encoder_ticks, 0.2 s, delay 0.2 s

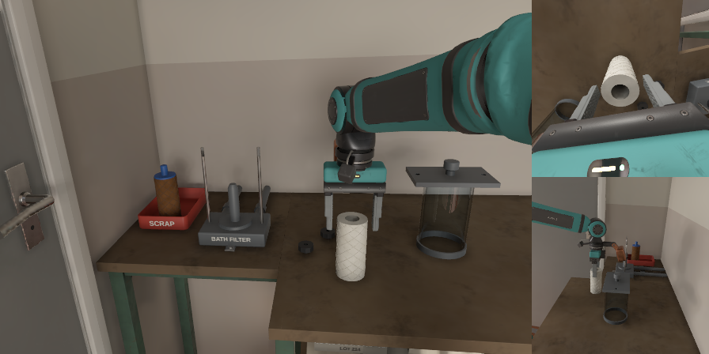R joints 21 -16 119 0 77 17, 457 -156 115, 0 0 -100, 62 79 0, 76. Camera -50 324 469, 81 -47 -35, -51 -86 -4
2291,1868,3407,2047,2919,2237,76

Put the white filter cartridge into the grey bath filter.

2292,1868,3409,2046,2917,2237,49
